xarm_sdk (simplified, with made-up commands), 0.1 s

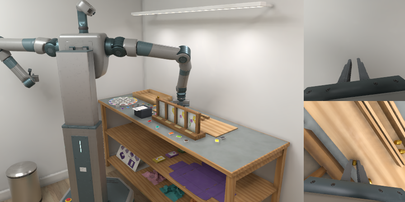R 300 -649 23, 0 -1 -100, -1 -100 1, 17. L 361 651 359, 87 50 4, 50 -87 -1, 22. Base. Camera -1623 -722 774, 94 15 -30, 15 -99 -2
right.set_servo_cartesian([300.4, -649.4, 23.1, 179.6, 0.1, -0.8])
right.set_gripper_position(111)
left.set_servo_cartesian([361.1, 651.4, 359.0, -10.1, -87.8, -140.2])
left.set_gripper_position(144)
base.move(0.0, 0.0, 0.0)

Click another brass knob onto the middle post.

right.set_servo_cartesian([300.2, -649.7, 24.3, 179.7, 0.1, -0.8])
right.set_gripper_position(0)
left.set_servo_cartesian([361.4, 651.4, 358.9, -7.9, -87.8, -142.4])
